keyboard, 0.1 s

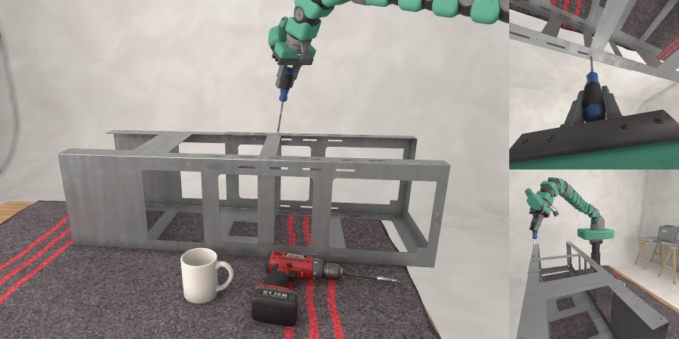R 90 99 1160, -23 88 42, -89 -2 -45, 29. Camera 1257, 0 30 95, 100 0 0

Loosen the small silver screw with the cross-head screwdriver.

> a1 i1 q6 l1 x10
